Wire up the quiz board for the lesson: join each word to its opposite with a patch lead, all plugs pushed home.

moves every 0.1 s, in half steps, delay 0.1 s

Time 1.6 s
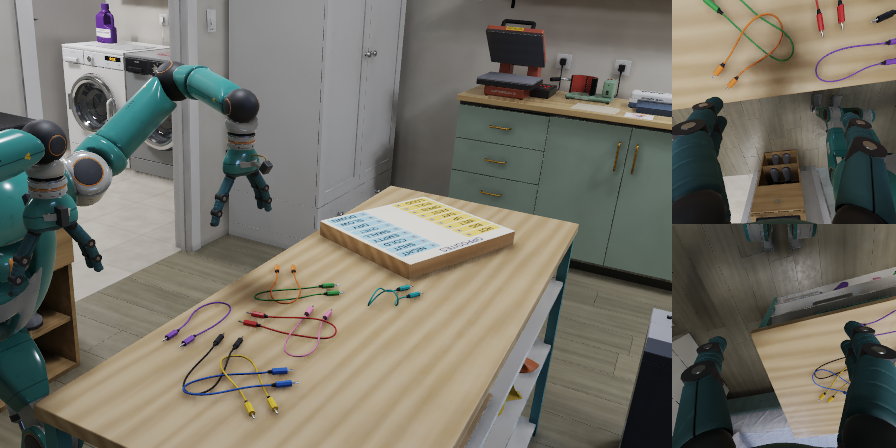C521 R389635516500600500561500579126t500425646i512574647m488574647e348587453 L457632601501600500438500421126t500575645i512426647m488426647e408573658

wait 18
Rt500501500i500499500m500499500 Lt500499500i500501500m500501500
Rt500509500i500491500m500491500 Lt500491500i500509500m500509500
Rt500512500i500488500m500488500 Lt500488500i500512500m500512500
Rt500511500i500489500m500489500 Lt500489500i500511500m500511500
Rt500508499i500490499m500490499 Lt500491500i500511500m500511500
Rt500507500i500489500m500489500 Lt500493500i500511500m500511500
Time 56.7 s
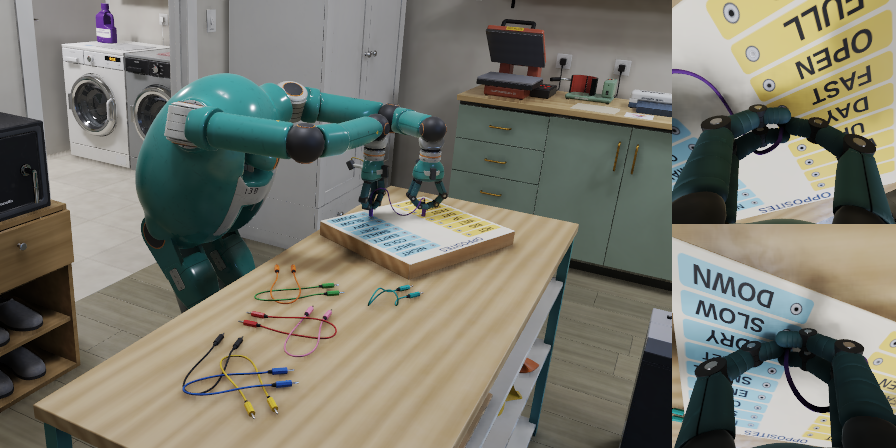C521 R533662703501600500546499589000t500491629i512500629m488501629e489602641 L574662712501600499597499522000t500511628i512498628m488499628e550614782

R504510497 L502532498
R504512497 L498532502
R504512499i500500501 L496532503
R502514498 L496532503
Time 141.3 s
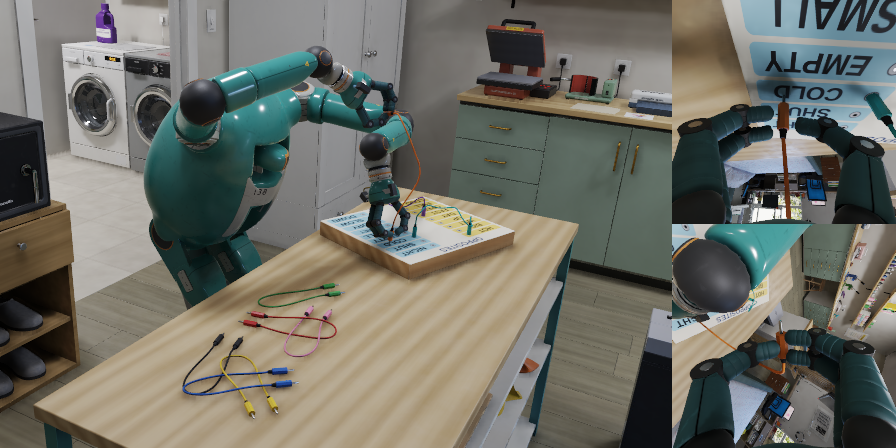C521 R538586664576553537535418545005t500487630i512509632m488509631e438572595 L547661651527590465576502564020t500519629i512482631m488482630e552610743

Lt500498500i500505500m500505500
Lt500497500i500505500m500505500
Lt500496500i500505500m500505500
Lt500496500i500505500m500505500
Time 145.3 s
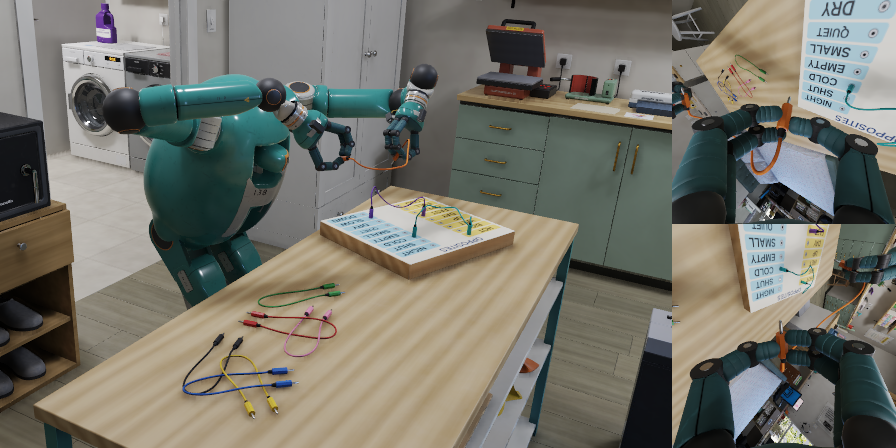C521 R513608631572565523545430556005t500487630i512509632m488509631e400579593 L549612670471577443567559546003t500513629i512490632m488495630e557599770

R514532520454518524500e618496489 L517460430492502517500
R515530522455518522500 L499464445492500511500
R517530524453518522500 L489468462495500505500
R521532527453518522500 L488478480497500504500t500497499
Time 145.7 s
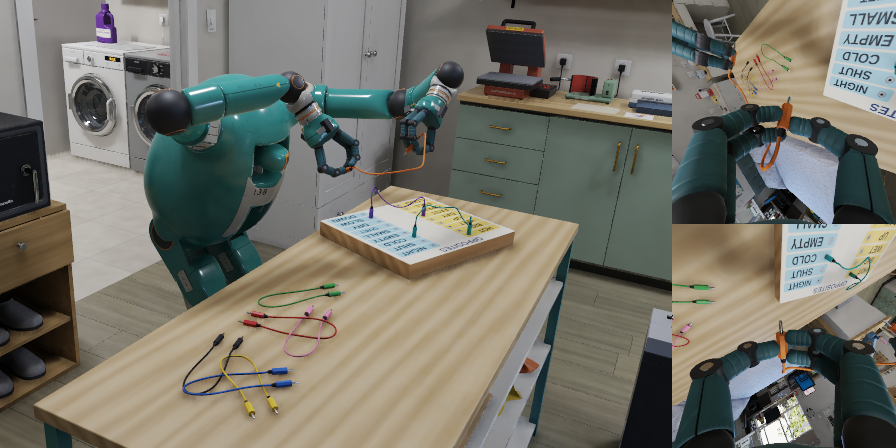C521 R516616635560579489563462568005t500487630i512509632m488509631e425577591 L553603655459569440559570540003t500513629i512490632m488495629e555597754

R524536531455516522500 L493486491
R532548536463514517500 L498496498
R541558544472510512500e623510565
R550562547e599520559
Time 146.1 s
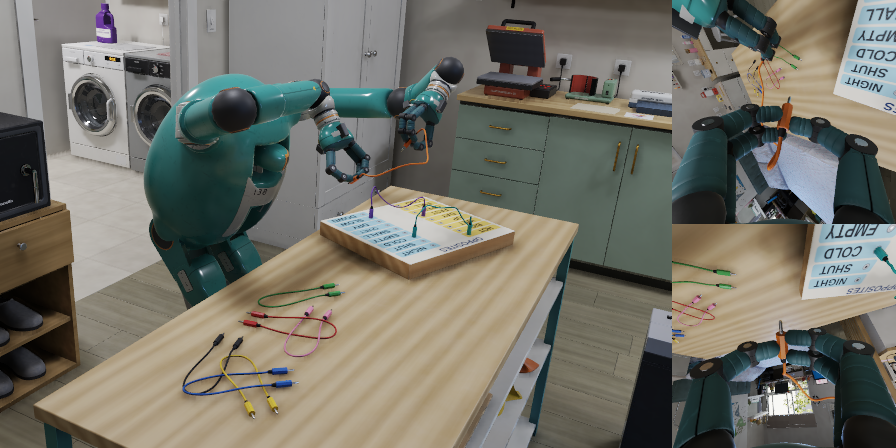C521 R521624641545578457574494567005t500487630i512509632m488509631e457577601 L551600652458567439558571539003t500513630i512491631m488496629e554595751

R558564546496502501500
R563562539
R564562533
R564560523500498500500
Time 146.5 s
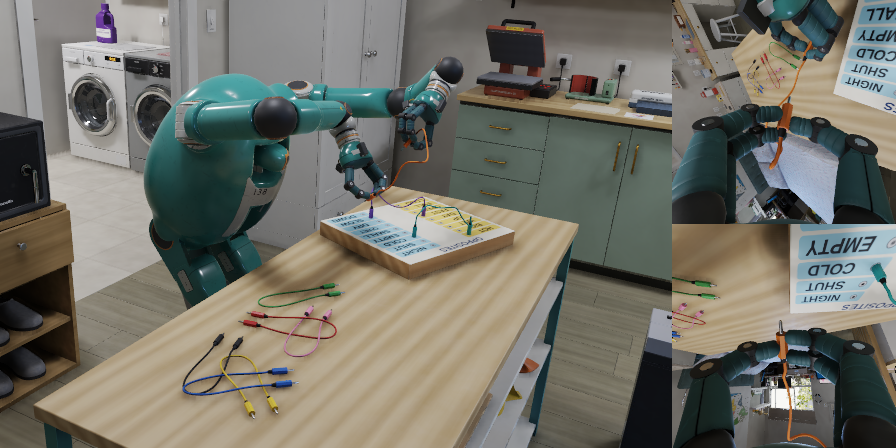C521 R533638650541577451576500565005t500487630i512509632m488509631e475583613 L551600652458567439558571539003t500513630i512491631m488496629e555595751

R557560512
R544558502
R531558496
R519554494e507526505
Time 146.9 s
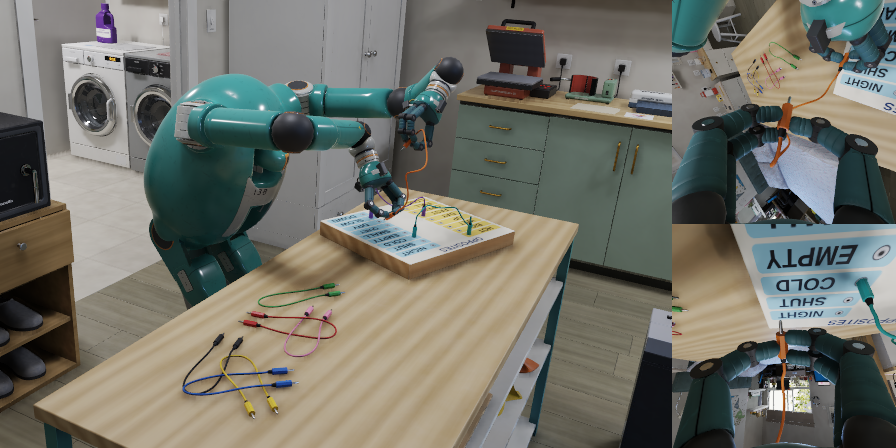C521 R544649654541577451576501565005t500487630i512509632m488509631e483592619 L551600652458567439558571539003t500513630i512491631m488496629e555595751

R510548497
R504536499 L500498500
R502528498
R500518498
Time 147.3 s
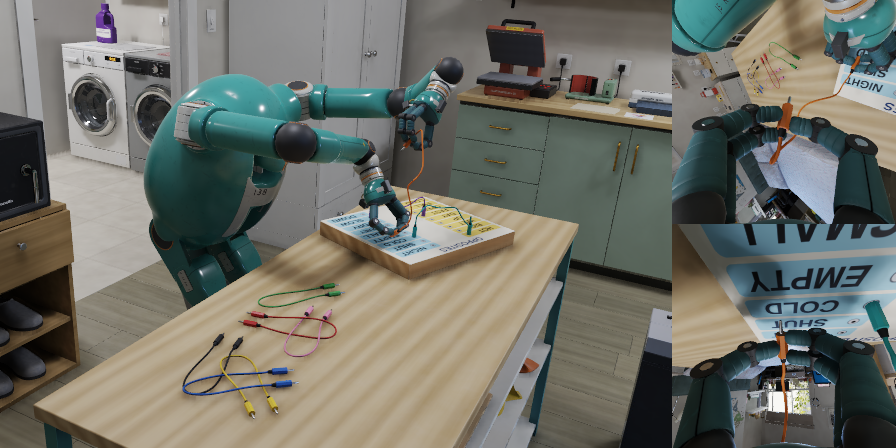C521 R548661653541577451576501565005t500487630i512509632m488509631e484597620 L551600652458567439558571539003t500513630i512491631m488496629e555595751

R500512500
R500506500
hold
hold
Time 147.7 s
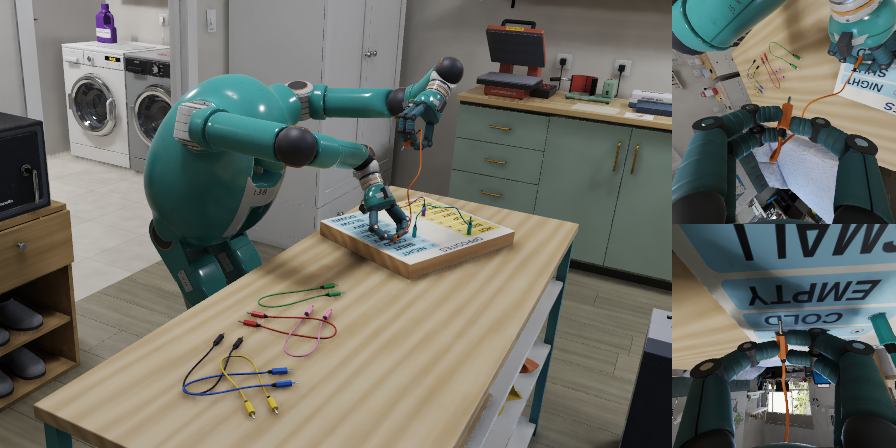C521 R548664653542577451576500565005t500487630i512509632m488509631e484599620 L551600652458567439558571539003t500513630i512491631m488496629e555595751

Rt500510493i500492496m500493497
Rt500501500i500499500m500499500
Rt500499500i500501500m500501500
Rt500497500i500503500m500503500
Rt500496500i500504500m500505500
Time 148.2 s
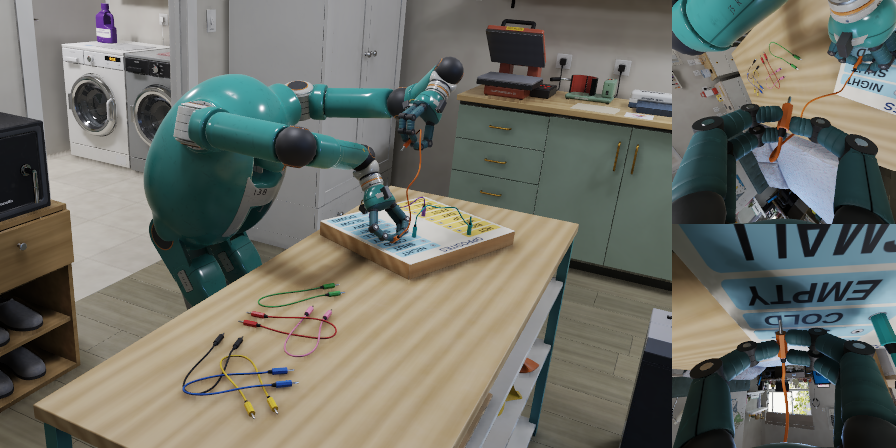C521 R548664653542577451576500565006t500486630i512509632m488510631e484599620 L551600652458567439558571539003t500513630i512491631m488496629e555595751

Rt500493500i500509500m500508500
Rt500491499i500512499m500511499
hold
Rt500496499i500506499
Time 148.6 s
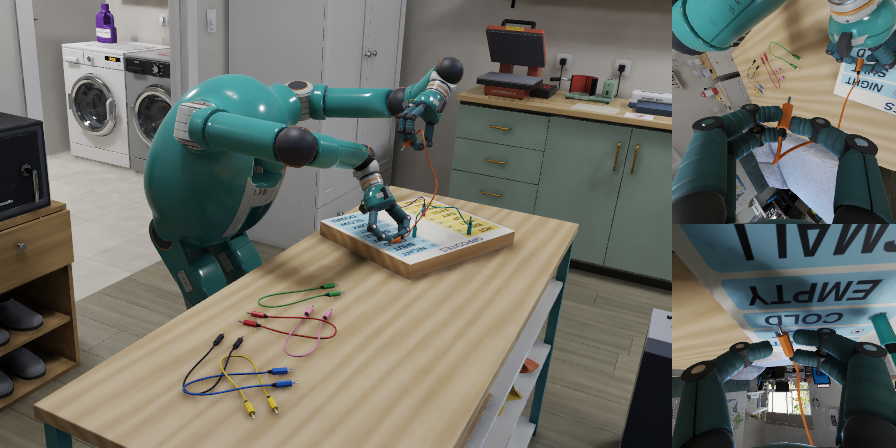C521 R548664653542577451576500565023t500478630i512519631m488518631e484599620 L551600652458567439558571539003t500513630i512491631m488496629e555595751

Rt500499500
hold
hold
hold
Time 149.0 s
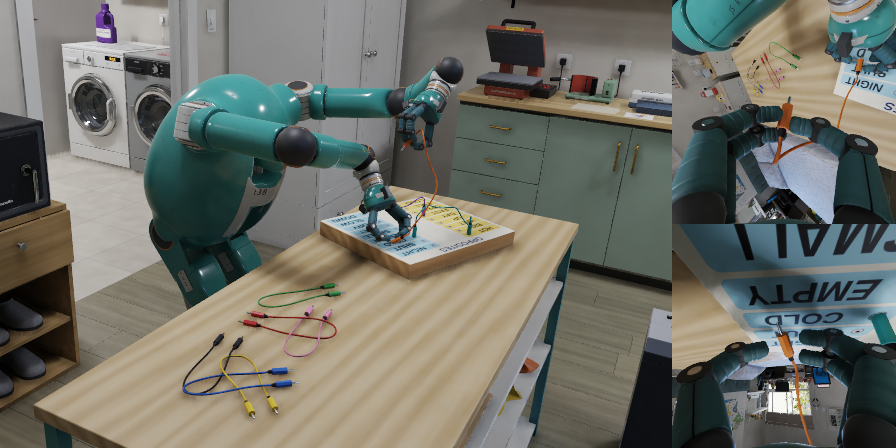C521 R548664653542577451576500565029t500476629i512522631m488522630e484599620 L551600652458567439558571539003t500513630i512491631m488496629e555595751

hold
R500500502502500502500 L498494498
R498498502507500505500 L495482495
R496494503515500510500 L491474493
R493492505520500515500 L491470493
R493492507522500519500 L491470493
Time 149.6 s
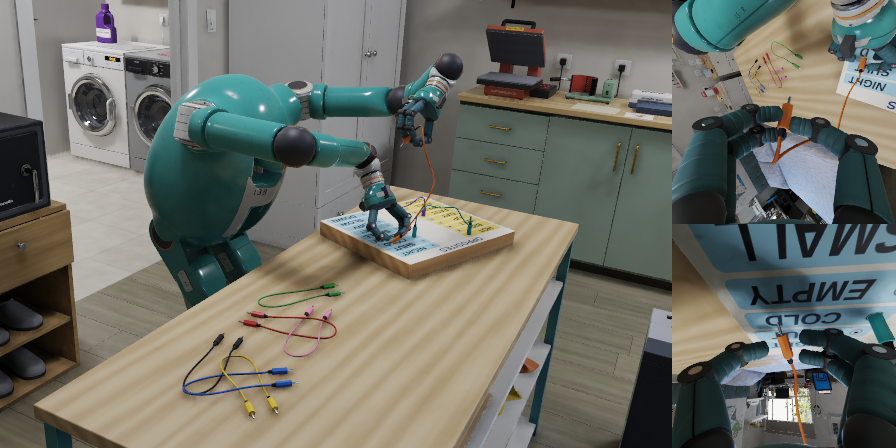C521 R548664653538581456576500565029t500476630i512523631m488522630e483599619 L550596651458567439558571539003t500513630i512491631m488496629e554593749

R493492507522500519500 L493470493
R495492507520500517500 L493478493
R495494505518500515500 L497490496
R496496503514500514500
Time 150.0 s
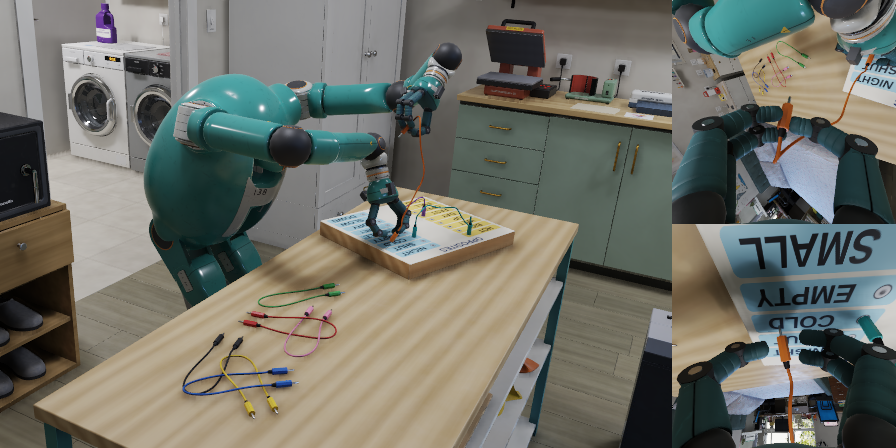C521 R546662655527591469576500565029t500476630i512523631m488522630e482598617 L549591650458567439558572539003t500513630i512491631m488496629e553590746

R496498503511500511500
R497498504507500507500
hold
R500500500502500500500
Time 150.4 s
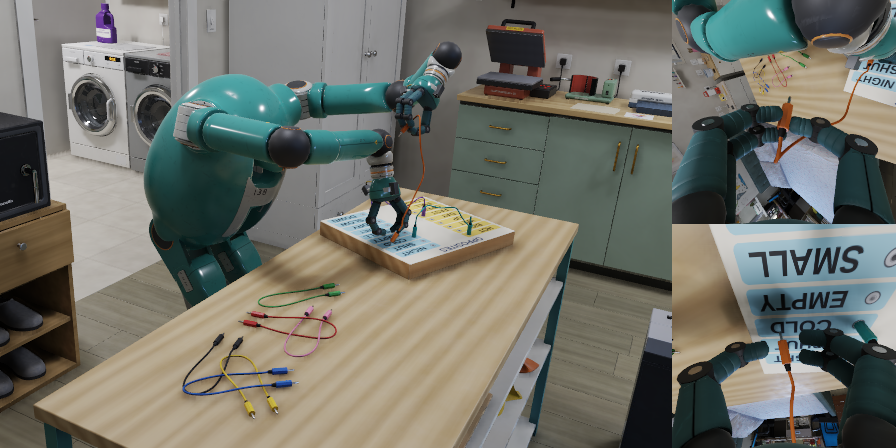C521 R545662656519595477576500565029t500476630i512523631m488522630e481598616 L549590650458567439558571539003t500513630i512491631m488496629e553589746

hold
hold
hold
R505502493497502506500
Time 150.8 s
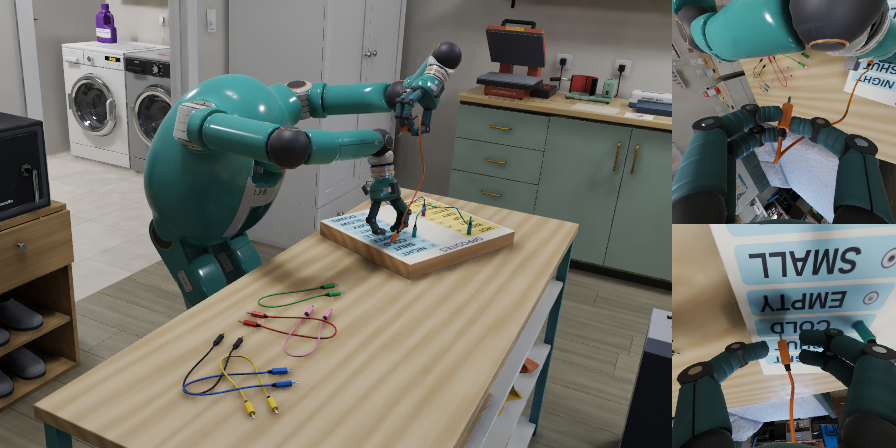C521 R545662656519596478576500565029t500476630i512523631m488522630e481599616 L549590650458567439558571539003t500513630i512491631m488496629e553590746

R512504485494504511500
R516504484494504513500
R516504484496504514500
R512504485496504512500e517494522
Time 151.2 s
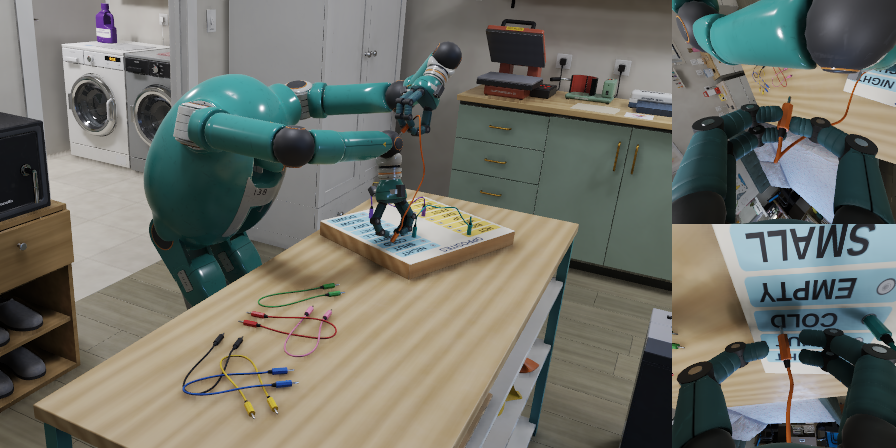C521 R547663653511596475577508563029t500476630i512523631m488522630e483599619 L549590650458567439558571539003t500513630i512491631m488496629e553590746

R508502489497502510500
R505500493
hold
hold
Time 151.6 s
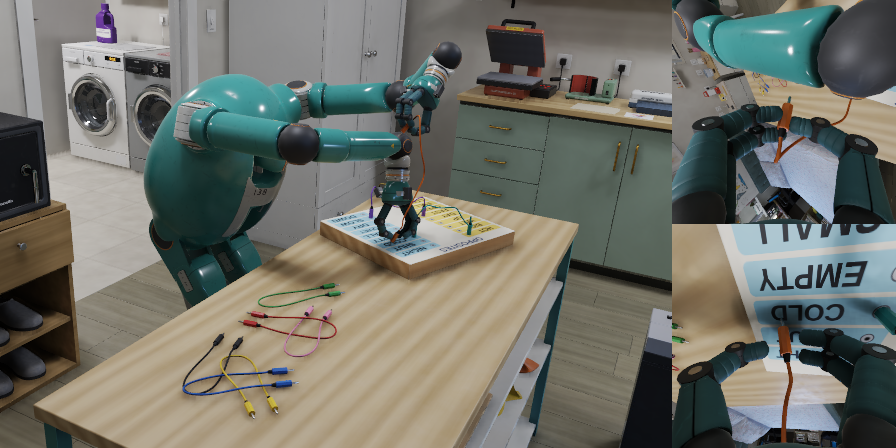C521 R549663651505596473577514562029t500476630i512523631m488522630e486598622 L549590650458567439558571539003t500513630i512491631m488496629e553590746

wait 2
R502502500t500506500i500495500m500495500
hold
Rt500506500i500495500
Ri500495500m500495500
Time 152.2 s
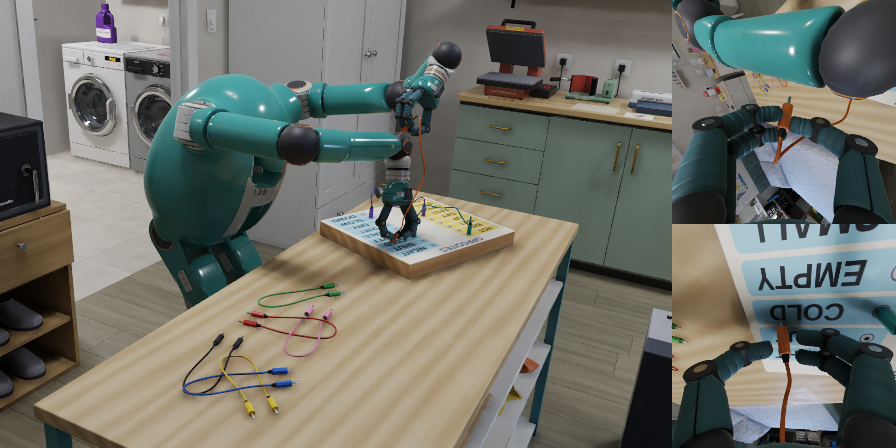C521 R549663651505596473577514562021t500481630i512519631m488519630e486598622 L549590650458567439558571539003t500513630i512491631m488496629e553590746

Rt500502500i500495500m500495500
Rt500502500i500495500m500495500
Rt500503500i500495500m500495500
Rt500504500i500495500m500495500
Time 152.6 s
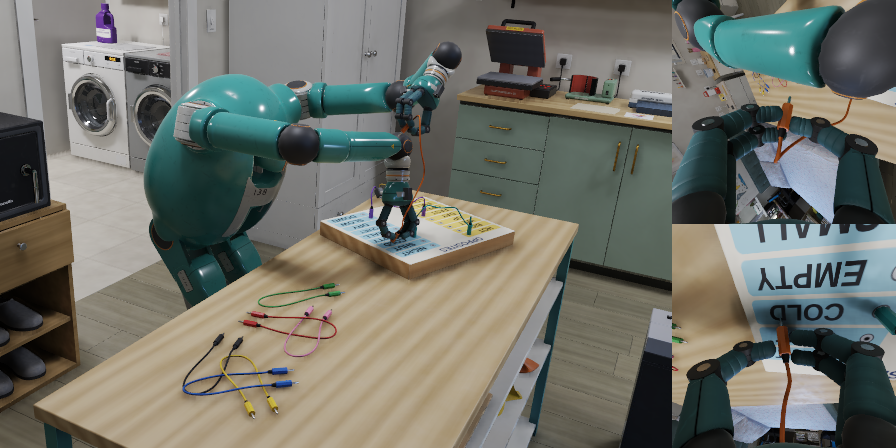C521 R549663651505596473577514562013t500484630i512514631m488514630e486598622 L549590650458567439558571539003t500513630i512491631m488496629e553590746

Rt500504500i500495500m500495500
Rt500504500i500495500m500495500 Lt500496497i500507496m500499500
Rt500499500i500500499m500495500
Rt500500499i500499499m500498500
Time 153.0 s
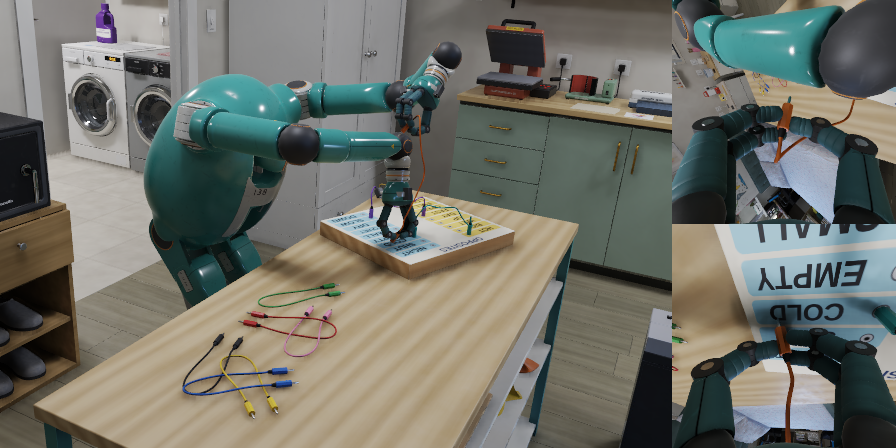C521 R549663651505596473577514562005t500487630i512510632m488508631e486598622 L549590650458567439558571539003t500513630i512491631m488495629e553590746

Rt500502498i500497498m500499499
Rt500506497i500495498m500499499
Rt500504498i500496499
Rt500504498m500499499
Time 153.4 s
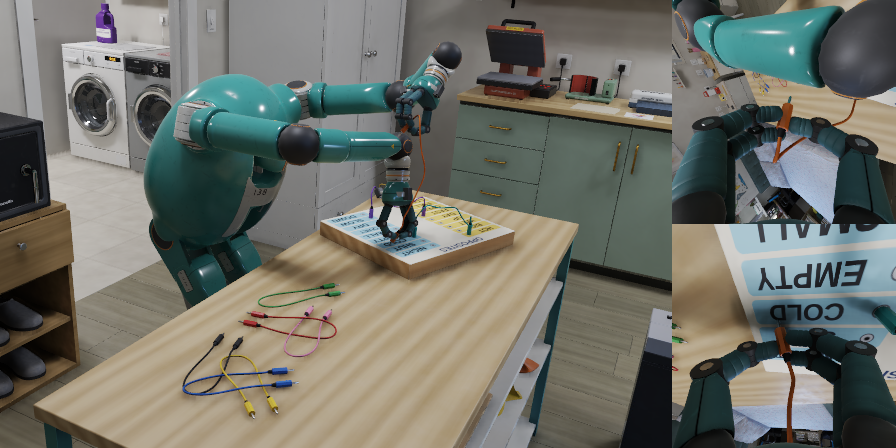C521 R549663651505596473577514562004t500487629i512510631m488507630e486598622 L549590650458567439558571539003t500513629i512491631m488495629e553590746

Rt500504498i500495498m500498499
hold
Rt500501499i500498499m500499500
Rt500499500i500501500m500501500
Rt500498500i500502500m500503500
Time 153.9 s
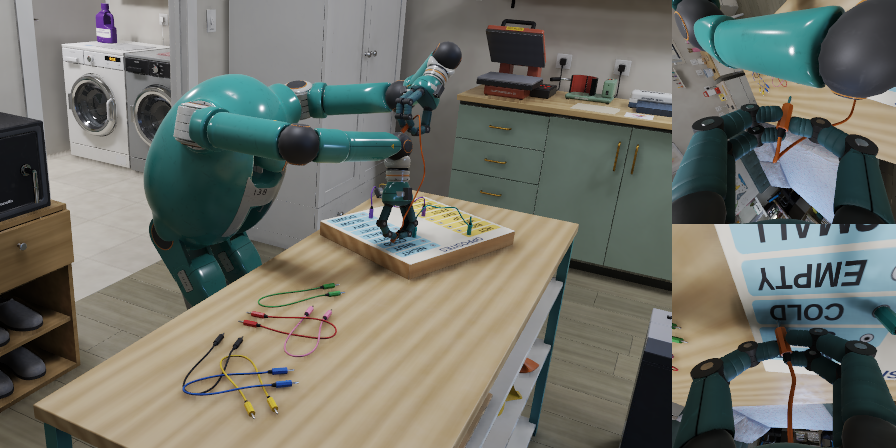C521 R549663651505596473577514562003t500488629i512510631m488506630e486598622 L549590650458567439558571539003t500513629i512491631m488495629e553590746

Rt500496500i500504500m500505500
Rt500495500i500505500m500505500
Rt500489501i500511499m500514500
Rt500492500
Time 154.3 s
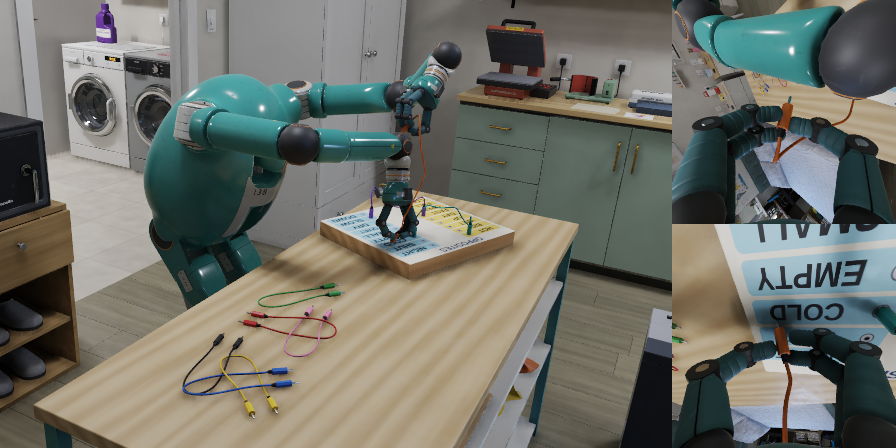C521 R549663651505596473577514562012t500483630i512514631m488511630e486598622 L549590650458567439558571539003t500513629i512491631m488495629e553590746

Rm500510501
Ri500503500
hold
Rm500501500
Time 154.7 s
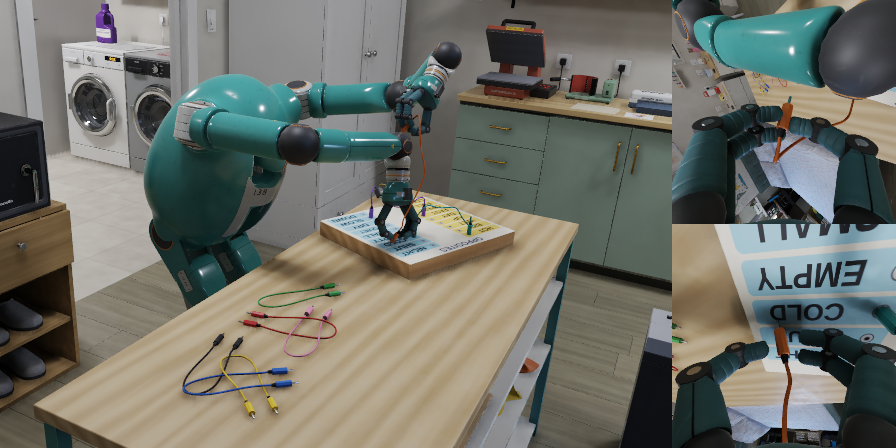C521 R549663651505596473577514562029t500476629i512522630m488522631e486598622 L549590650458567439558571539003t500513629i512491631m488495629e553590746

hold
hold
R500500500498500502500
R500500500496502503500
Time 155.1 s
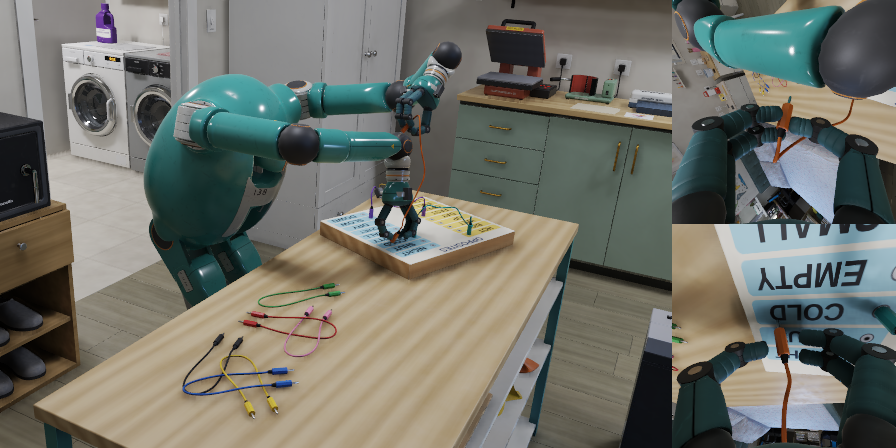C521 R549663651505596473577514562030t500476629i512522630m488522631e486598622 L549590650458567439558571539003t500513629i512491631m488495629e553590746

R502500500493502507500
R502500500493502509500
R500500500493502509500
R500500500495502505500
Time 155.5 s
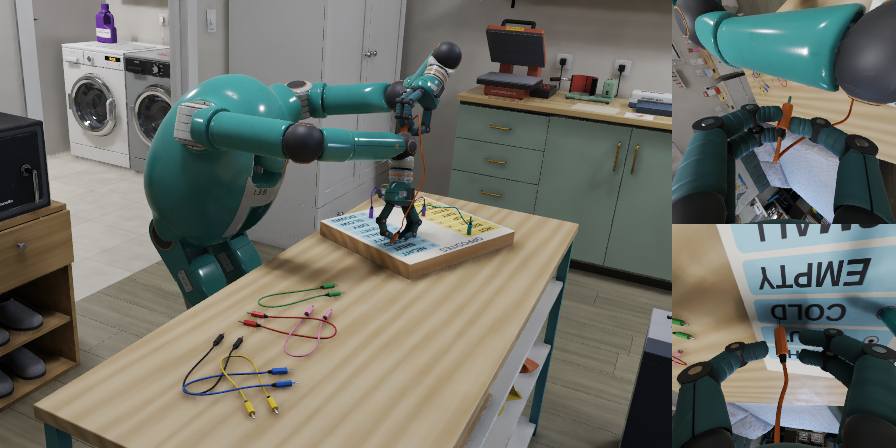C521 R549663651499595468577521560030t500476629i512522630m488522631e488598626 L549590650458567439558571539003t500513629i512491631m488495629e553590746

hold
Lt500497499m500501500
hold
hold
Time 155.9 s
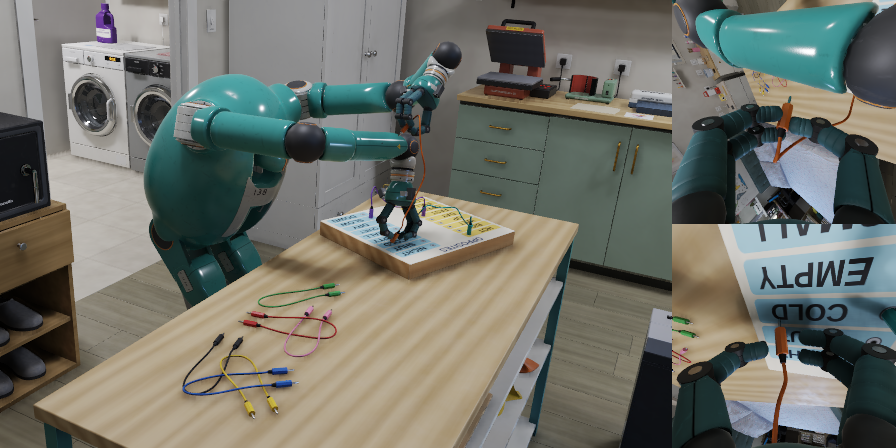C521 R549663651497594467577523559030t500476629i512522630m488522631e489598628 L549590650458567439558571539003t500513629i512491631m488495629e553590746

R498498498t500506500i500495500m500495500
R497498496
Ri500495500m500495500
Rt500503500i500495500m500495500
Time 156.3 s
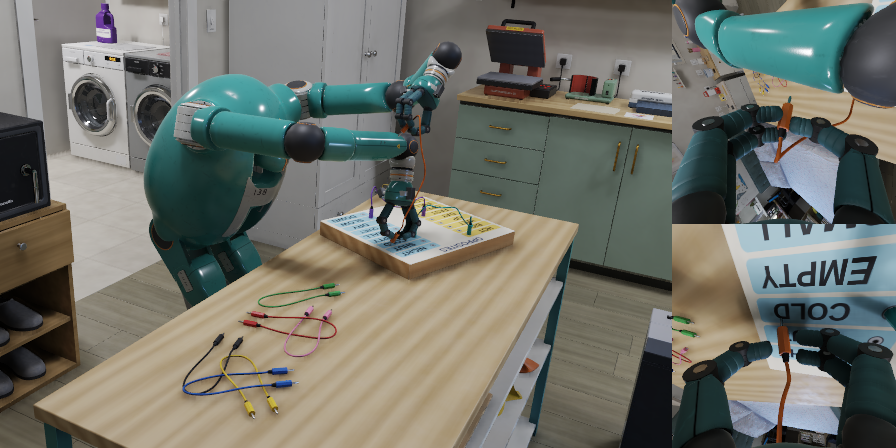C521 R549663651498594467577523559021t500481629i512519631m488519631e489598627 L549590650458567439558571539003t500513630i512491631m488496629e553590746

Rt500502500i500495500m500495500
Rt500502500i500495500m500495500
Rt500503500i500495500m500495500
Rt500504500i500495500m500495500
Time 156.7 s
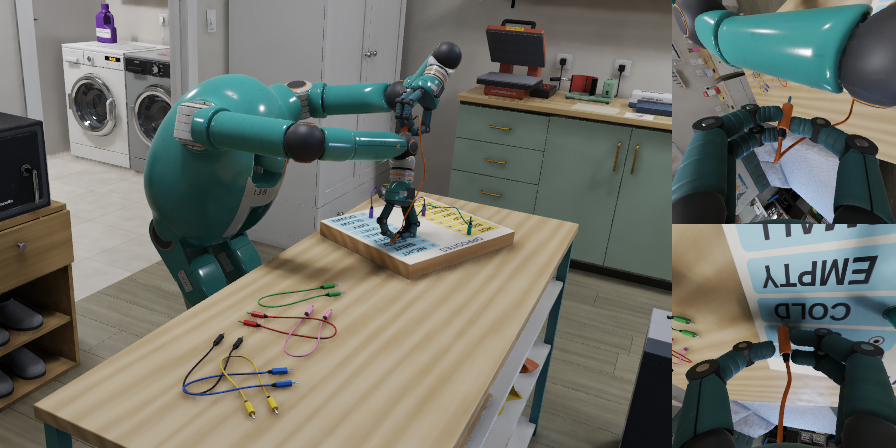C521 R549663650497594467577523559013t500483630i512513631m488513631e489598627 L549590650458567439558571539003t500513630i512491631m488496629e553590746

Rt500504500i500495500m500495500
Rt500504500i500495500m500495500
Rt500499500i500500499m500495500
Rt500500499i500499499m500499500
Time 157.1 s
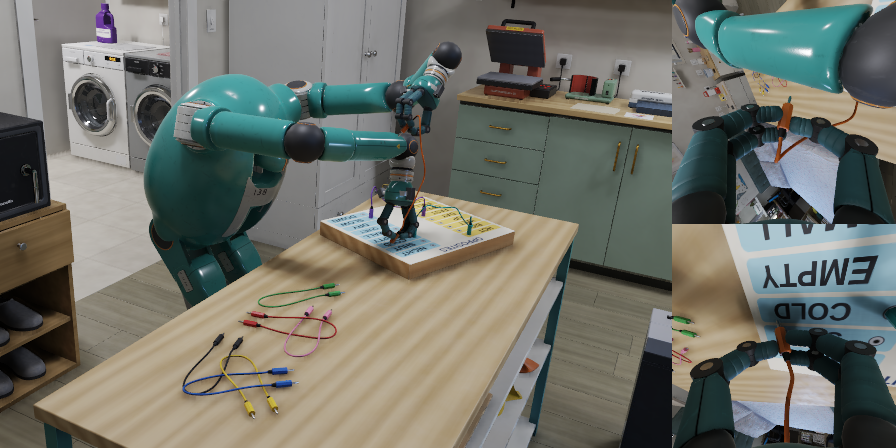C521 R549663650497594467577523559005t500486630i512510632m488508631e489598627 L549590650458567439558571539003t500513630i512491631m488496629e553590746

Rt500503498i500497498m500499499
Rt500505497i500496498m500498498
Rt500503498m500499498
Rt500504498m500499499
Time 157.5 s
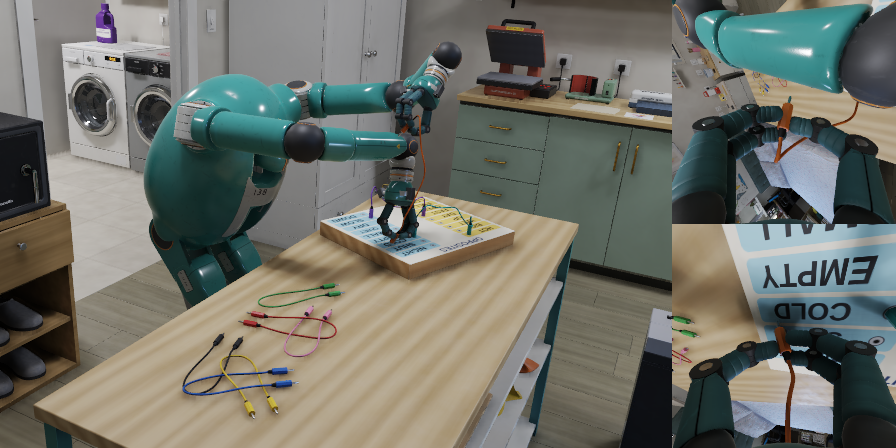C521 R549663651497594467577523559005t500486629i512510631m488507630e489598627 L549590650458567439558571539003t500513630i512491631m488496629e553590746

Ri500495498m500499499
Rt500505498i500494498
R498490502i500494497 L510494499
R494476501m500498500 L524486501
